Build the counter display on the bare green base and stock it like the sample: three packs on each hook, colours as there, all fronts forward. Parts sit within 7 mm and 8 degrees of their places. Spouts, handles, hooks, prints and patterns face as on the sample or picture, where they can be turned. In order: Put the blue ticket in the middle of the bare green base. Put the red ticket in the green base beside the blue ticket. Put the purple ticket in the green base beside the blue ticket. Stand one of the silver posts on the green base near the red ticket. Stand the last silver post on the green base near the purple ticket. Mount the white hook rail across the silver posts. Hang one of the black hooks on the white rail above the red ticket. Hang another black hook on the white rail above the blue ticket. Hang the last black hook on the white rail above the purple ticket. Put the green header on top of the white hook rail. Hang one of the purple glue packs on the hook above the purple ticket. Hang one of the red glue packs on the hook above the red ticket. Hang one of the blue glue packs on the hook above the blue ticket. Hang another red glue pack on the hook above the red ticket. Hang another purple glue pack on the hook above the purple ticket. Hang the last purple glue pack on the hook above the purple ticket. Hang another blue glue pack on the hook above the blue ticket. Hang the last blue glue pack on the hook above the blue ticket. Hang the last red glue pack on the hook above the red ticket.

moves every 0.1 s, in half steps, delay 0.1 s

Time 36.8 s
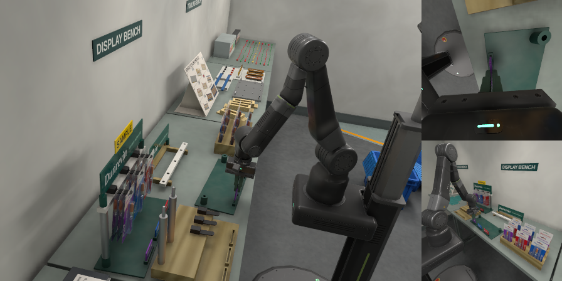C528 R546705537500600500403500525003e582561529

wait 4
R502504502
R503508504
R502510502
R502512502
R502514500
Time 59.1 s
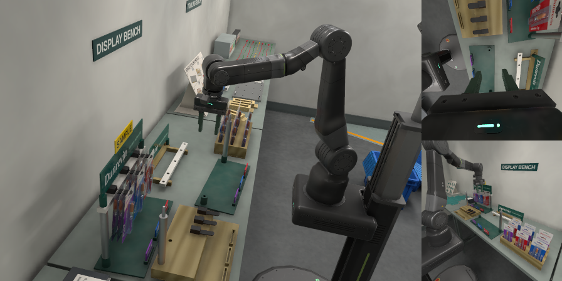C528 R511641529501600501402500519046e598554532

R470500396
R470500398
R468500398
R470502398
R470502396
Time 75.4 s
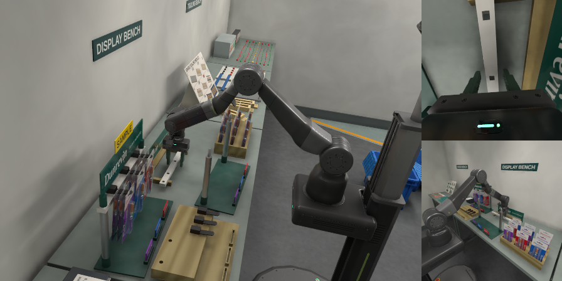C528 R480716591500600500402500518050e544598560

R502498500500502500460
hold
R502498500500500500460
R502500500500498500475
hold
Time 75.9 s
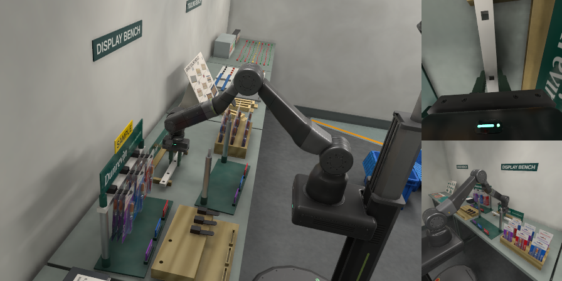C528 R480716591500600500402500518025e544598560

hold
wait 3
R502478498
R502454498
R504426497500502502500
R509408496
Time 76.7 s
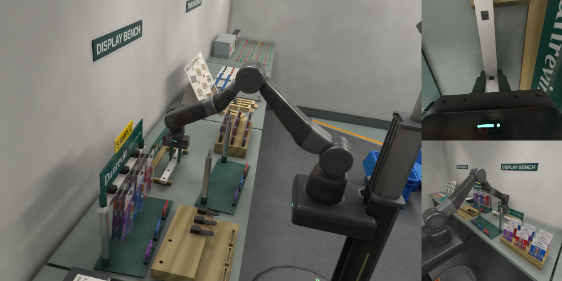C528 R480710591500600500402500518025e546595560

R523396491500502500500
R536396484500502500500
R546398478500504500500
R554402474
R561408471500502498500
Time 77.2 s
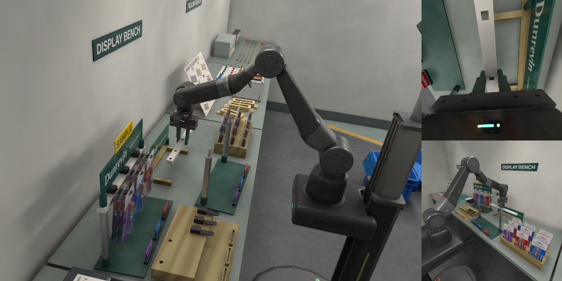C528 R488683587500600500402499521025e559578556

R567414470500502498500
R571418467500504500500
R575422466
R578424463500502500500
R580428463500504498500
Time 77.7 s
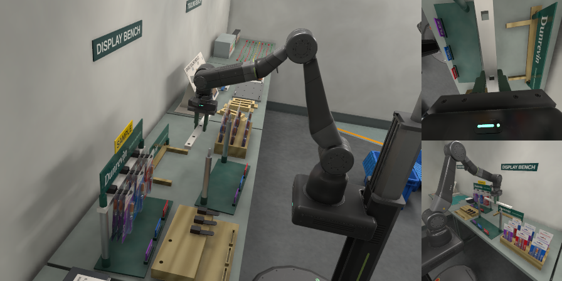C528 R506661579500600501403499523025e581561549

R580440465
R573456466500502500500
R554486474
R534512485
R515518493
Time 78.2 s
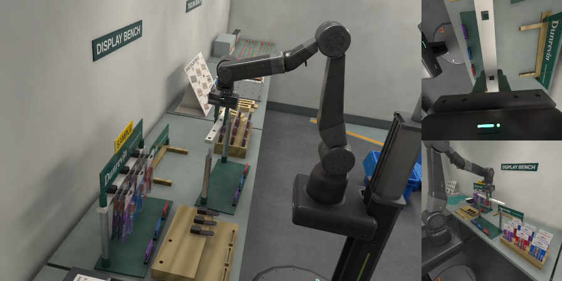C528 R524651570500600501403499525025e603552544

R505508497
hold
R502498500500502500500
hold
hold
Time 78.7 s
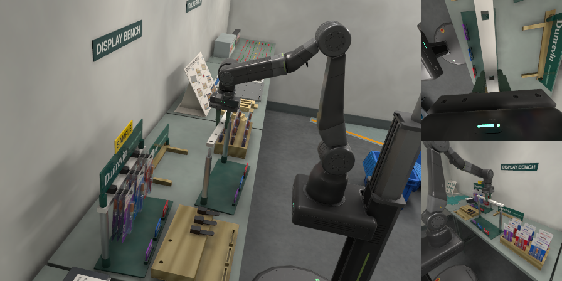C528 R525653570500600501403500526025e604552544

R502506502
R500516502
R500522500
R502520500
R504512499
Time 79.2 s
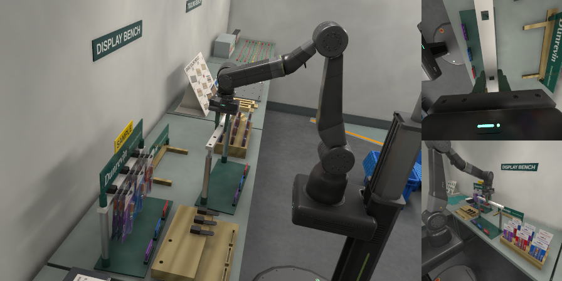C528 R525657570500600501403500526025e602553544

hold
hold
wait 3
R502518500
R502536500
R502536500
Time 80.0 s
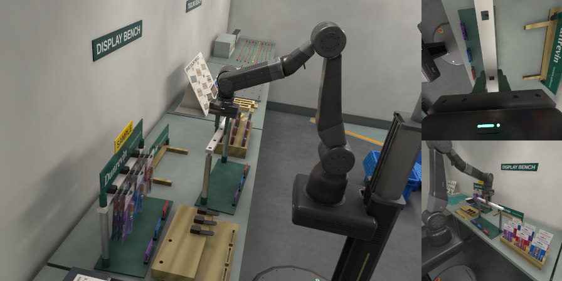C528 R525661570500600501403500526025e600553544

R502522500
R502508500
hold
hold
R502502500500500500525
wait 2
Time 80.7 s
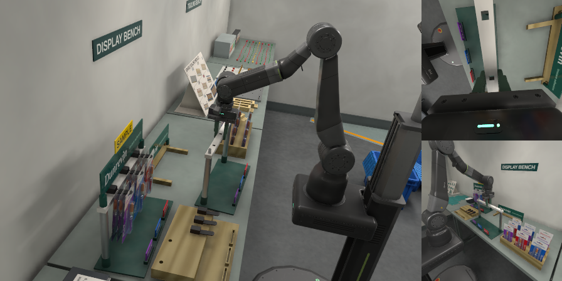C528 R525665570500600501403500526025e597554545

hold
hold
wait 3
R502480500
R502456500
R504434497500508500500
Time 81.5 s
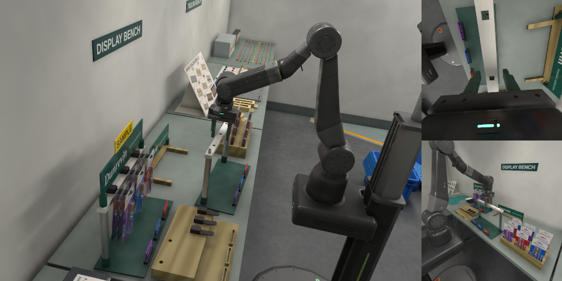C528 R525665570500600501403500526050e598554545

R508422488500518500490
R520430467500524500500
R529450445500530500500
R530474420500534500500
R525492403500536500500
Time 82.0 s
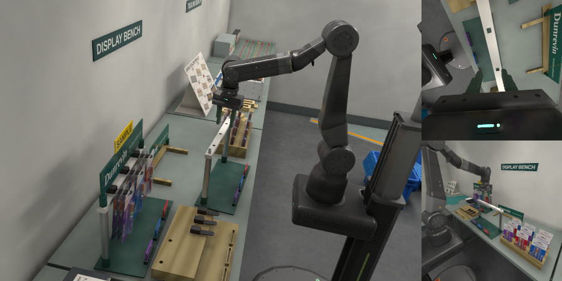C528 R528648563500600501409500542040e610550542

R513502395498538500500
R500504394498538500500
R488502394498538500500
R480502394498538500500
R470502396498538500500
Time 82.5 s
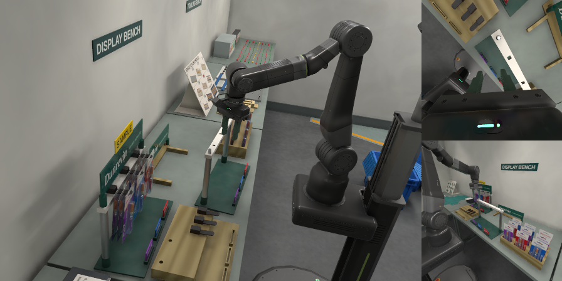C528 R531647536500600501429499571040e615550537

R463504402498536498500
R456504417498532500500
R454510436500530500500
R460536455498530500500
R467566468498532500500
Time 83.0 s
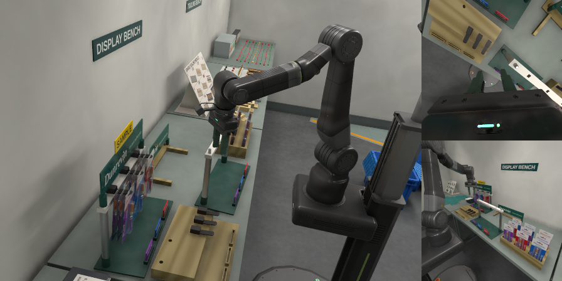C528 R520648512500600501456499590040e603553528

R477590480498534500500
R485600489500536500500
R492604493500538502500
R497604496498538502500
R500604498498536502500
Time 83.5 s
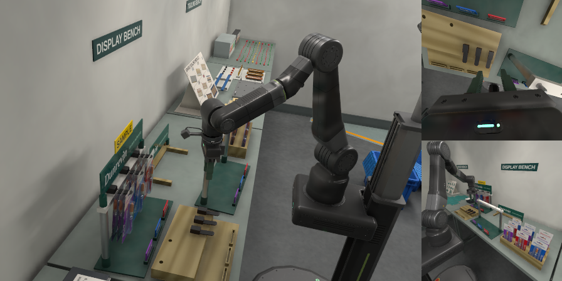C528 R514672506501600501487499599040e588560521

R500600500500534500500
R500584500500530500500
R500560500498522500500
R502532502498512502500
hold
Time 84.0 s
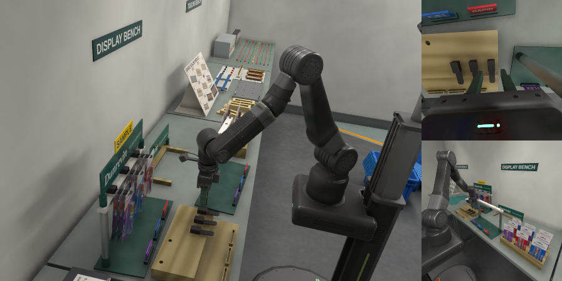C528 R513696505501600500516500599040e574569515

R504500501
R502498502500500500500
hold
hold
hold
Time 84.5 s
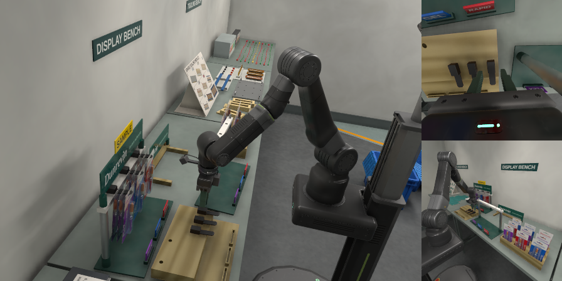C528 R513698506500600500518500598040e574569514

hold
hold
R503498504
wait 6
R502516500
R500534498
R500548498
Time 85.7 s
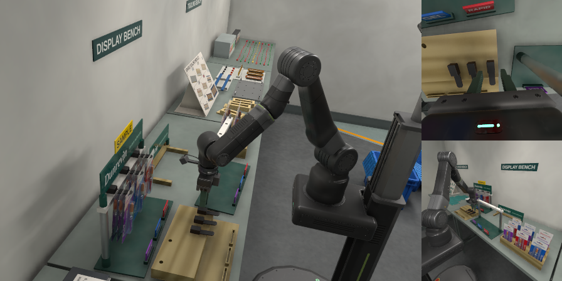C528 R514699506500600500518500598040e573570514

R502548500
R504532501
R502512502
hold
hold
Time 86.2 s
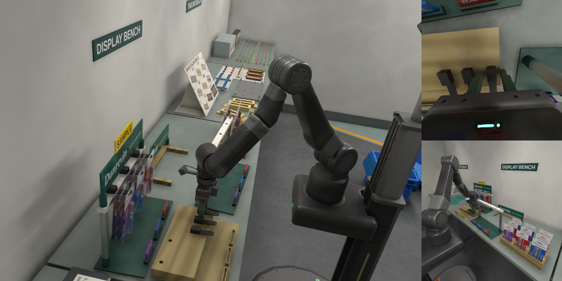C528 R513709505500600500518500598040e567575511

R500498502500500500460
hold
hold
hold
R502498502
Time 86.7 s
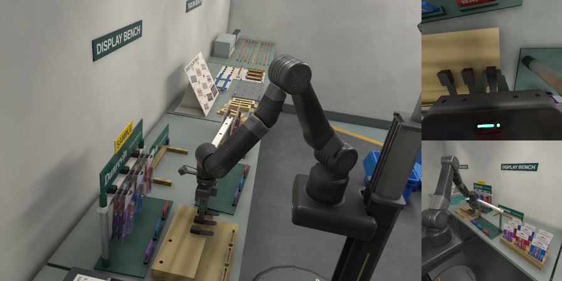C528 R513709505500600500518500598020e567575511

hold
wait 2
R504478501
R504454501
R502434502
R502420502
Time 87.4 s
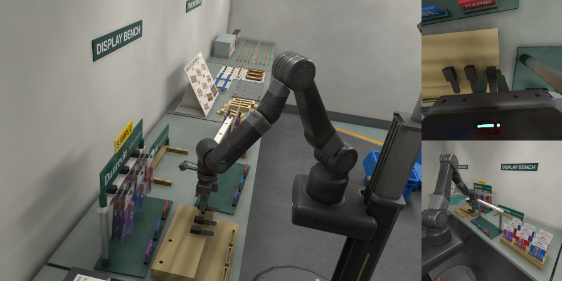C528 R513703505500600500518500598020e570573513

R505406503500502500500
R508396509
R511392514500502500500
R519396523
R532410536500502500500
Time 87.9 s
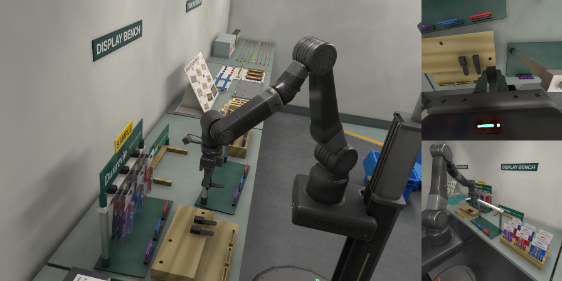C528 R515676507500600500519500598020e585562520

R542428553
R549452569500502500500
R553470585
R546478594502502498500
R537478600502502498500
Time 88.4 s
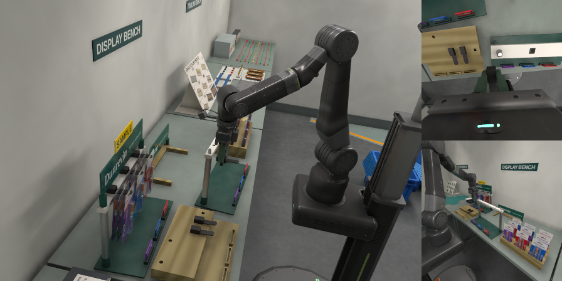C528 R527662525500600499521501598020e603553531

R530476604502502500500
R528476604500502500500
R524476605500502500500
R520478606502502500500
R514478607502502500500
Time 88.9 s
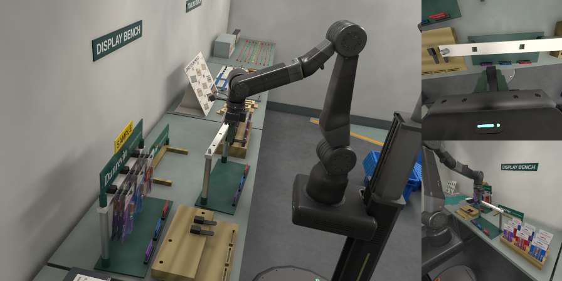C528 R534656552500600499523501597020e612550539

R510478606502502500500
R504476607502502500500
R498478607502502500500
R485482605502502500500
R476488599502502500500
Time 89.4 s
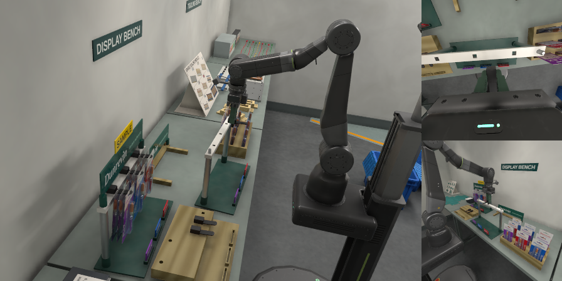C528 R536650581500600499525501597020e612550545

R477504576
R484518548
R492516522
R499506506
R502502500
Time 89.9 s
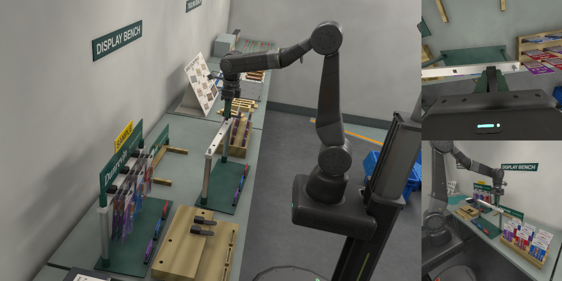C528 R531651596501600500525500597020e602553552

hold
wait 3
R502498498
R501498496
hold
hold
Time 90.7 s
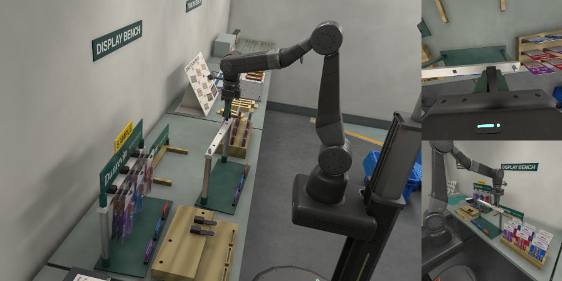C528 R531652596500600500525500597020e602553552

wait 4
R502508498500502500500
R502516498500502498500
R502520500
R502520500
hold
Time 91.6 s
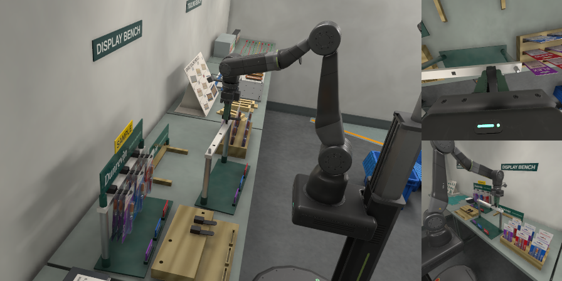C528 R531655595502600500526500597020e600554552

R504504497
hold
hold
R502506500
R502516500
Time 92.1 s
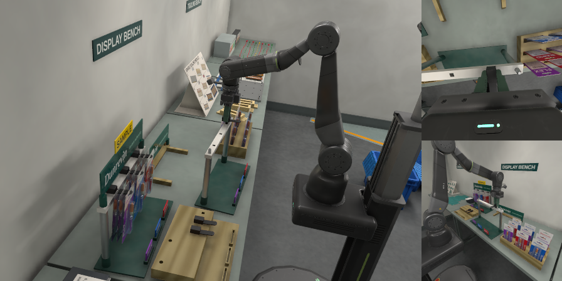C528 R531657595501600500526500597020e600554553

R502518500
R500514500
hold
hold
R502504498500500500520
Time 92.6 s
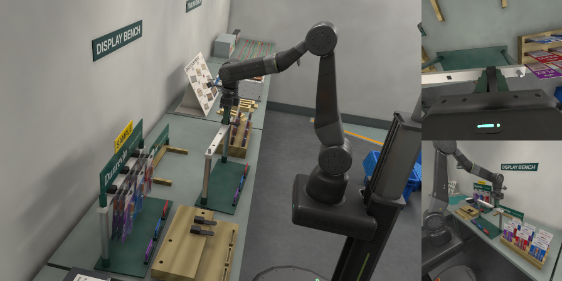C528 R531660595501600500526500597020e598554553

hold
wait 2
R502498500
hold
hold
R502480500
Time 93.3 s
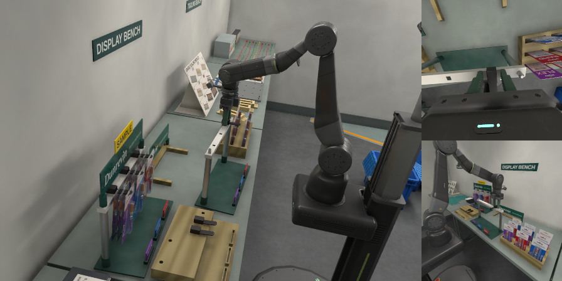C528 R531660595501600500526500597040e598555553

R502458498
R505438493
R506432482
R512448459500498500500
R519476433
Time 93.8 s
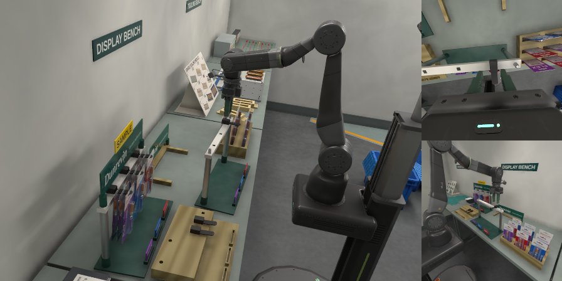C528 R532647593501600500526500597040e604552551

R521502414
R517520405500498500500
R510530400
R501534400498498500500
R496534401
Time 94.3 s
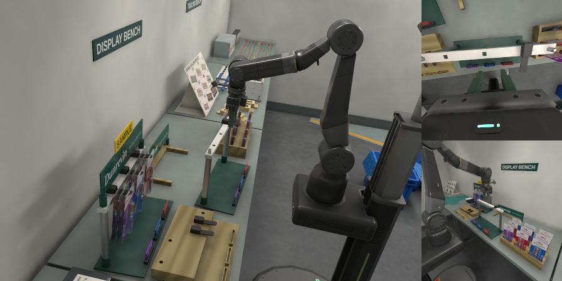C528 R535651569501600500524499597040e612550543

R492534402
R488532402500498500500
R484532403
R481534402498498502500
R479534402
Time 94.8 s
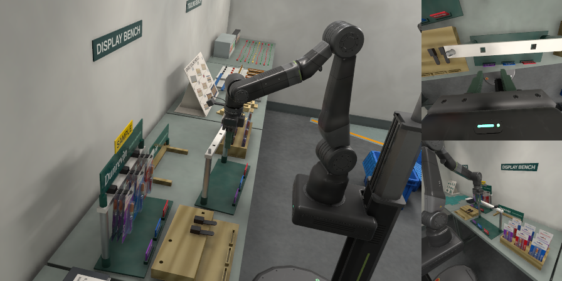C528 R532660542501600501523499597040e609551538

R480532404498498500500
R476532405
R472532406498498500500
R466532407
R461532410500498500500
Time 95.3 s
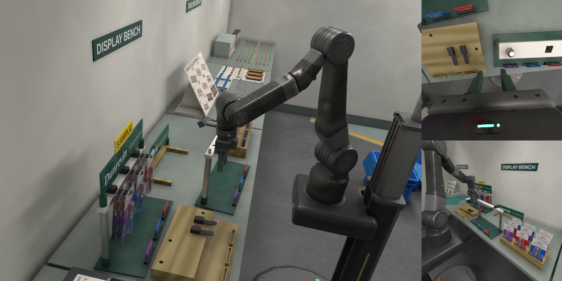C528 R525669516501600500521500598040e599554528

R456534415
R454546426498498502500
R456560438498498502500
R466576454
R477586470498498500500
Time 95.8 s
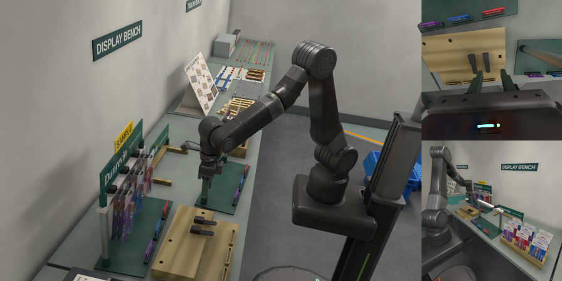C528 R513682495500600501520499598040e584563515

R489576488
R498556498
R502530502
R502510502
hold
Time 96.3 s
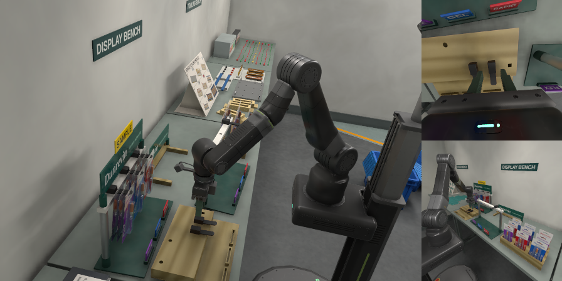C528 R510698492500600500519500598040e573572508

hold
hold
hold
R503498504
hold
R503498504
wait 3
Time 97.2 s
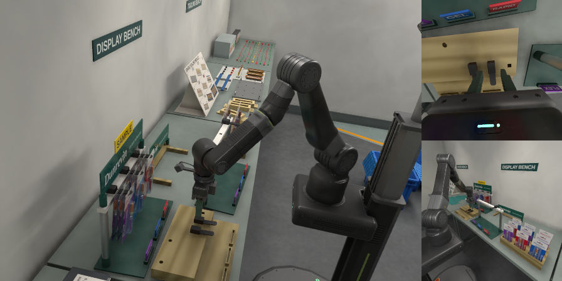C528 R510698493500600500519500598040e573572508

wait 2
R502516502500498502500
R504534499
R504548499
R502546502
R502532502
R502512502
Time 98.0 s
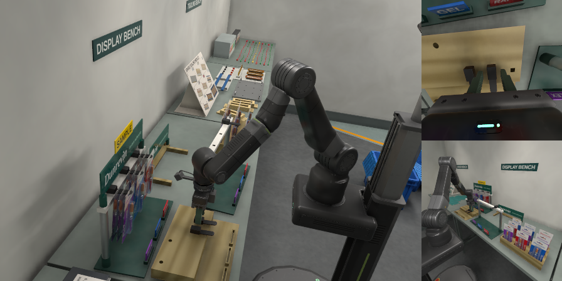C528 R511707492500600500518500598040e568577505

hold
hold
R502498502500500500460
hold
hold
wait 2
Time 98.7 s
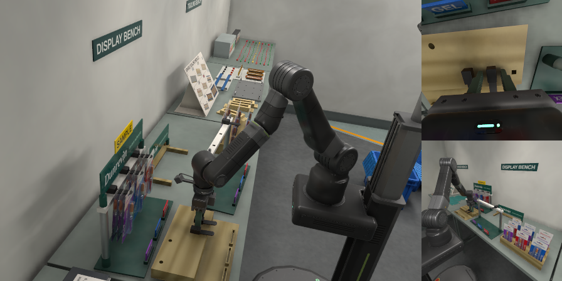C528 R511709492500600500518500598033e568578505

hold
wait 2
R502478502
R502456502
R503436504
R507426505
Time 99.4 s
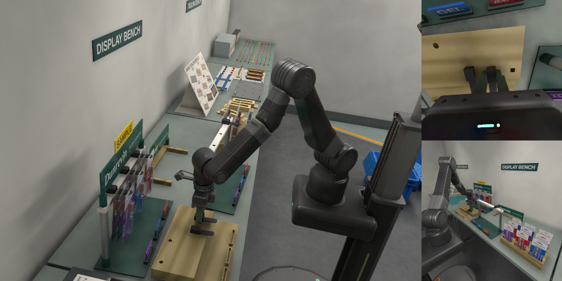C528 R511705492499600500518500598020e570575506

R518416519
R532412534500502500500
R546422554
R555438566500502498500
R549446578500502498500
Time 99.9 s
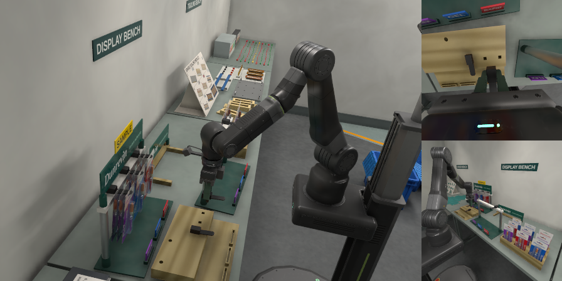C528 R517683499499600500519500598020e584563515

R540446584
R533444587502502500500
R527444588502504500500
R523446589
R519446590500502500500
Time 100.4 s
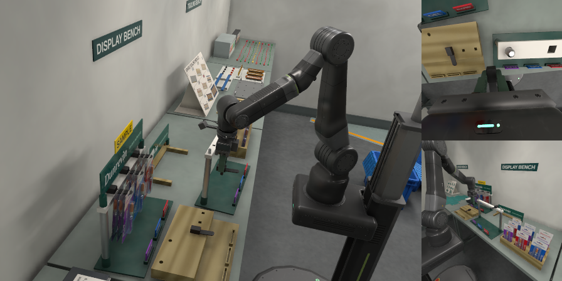C528 R527669521500600500521500598020e600554529

R515444591
R511444592502502500500
R505446593
R499446592502502500500
R488448590500504500500
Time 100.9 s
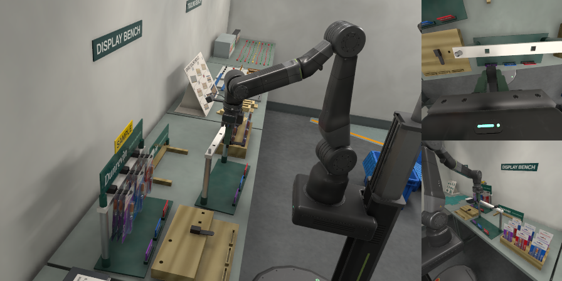C528 R530654546500600500523500597020e611550538

R480454588
R476474579502502500500
R477500564
R484526540
R494540520
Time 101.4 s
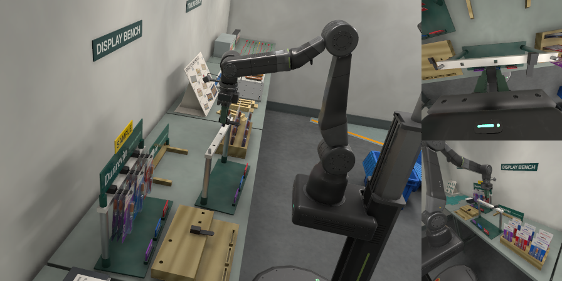C528 R525646568500600500525500597020e607551543

R499530504
R500512500
hold
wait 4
R502500498
R502500498500502500500
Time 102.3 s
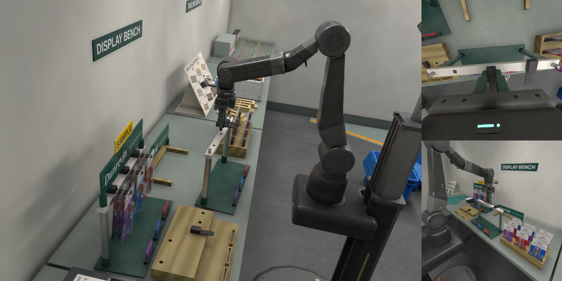C528 R524652570500600500525500597020e603552544

hold
R502498500
hold
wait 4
R502506500
R504514499
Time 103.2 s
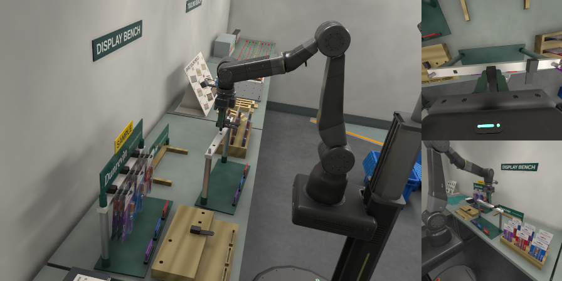C528 R524652570500600500526500597020e603552544

R504520499
R504520499
R502514500
hold
hold
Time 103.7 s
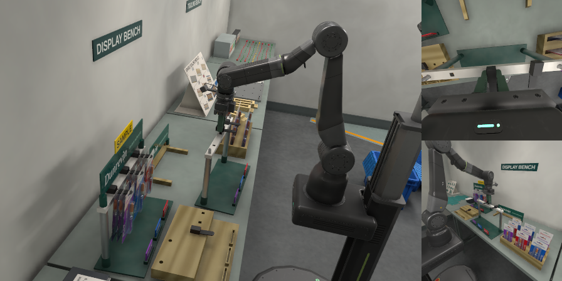C528 R524656570500600500526500597020e601553544

hold
R502506500
R502516500
R502518500
R502514500
R502508500
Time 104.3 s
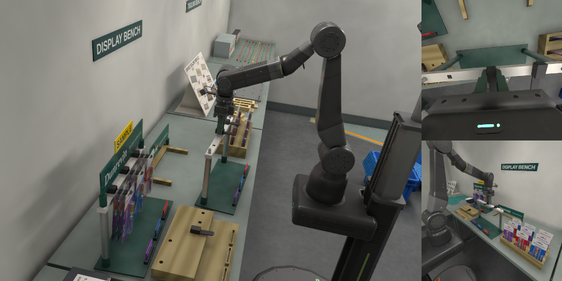C528 R524659570500600500526500597020e600553544

hold
R502502500500500498500
hold
hold
R502502500500500500520
